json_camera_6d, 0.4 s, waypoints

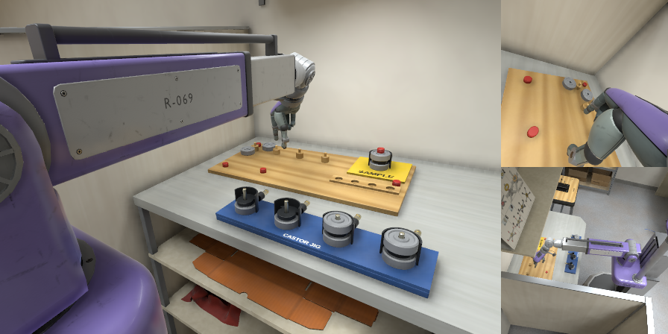R 87 -80 879, 7 92 38, -20 -36 91, 37, tips 15 9 122, 16 86 123, 7 37 87, -8 32 78, -18 32 70. Base. Camera 365, -7 -92 -39
{"arm": {"position": [0.087, -0.080, 0.879], "rotation": [-0.977, 0.137, -0.164, -0.203, -0.357, 0.912], "gripper": 0.037, "thumb": [0.015, 0.009, 0.122], "index": [0.016, 0.086, 0.123], "middle": [0.007, 0.037, 0.087], "ring": [-0.008, 0.032, 0.078], "little": [-0.018, 0.032, 0.070]}, "base": [0.000, 0.000, 0.000]}

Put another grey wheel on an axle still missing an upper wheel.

{"arm": {"position": [0.064, -0.111, 1.036], "rotation": [-0.993, 0.022, 0.118, 0.100, -0.389, 0.916], "gripper": 0.037, "thumb": [0.015, 0.008, 0.122], "index": [0.015, 0.086, 0.123], "middle": [0.007, 0.036, 0.087], "ring": [-0.008, 0.031, 0.077], "little": [-0.018, 0.033, 0.070]}, "base": [0.000, 0.000, 0.000]}
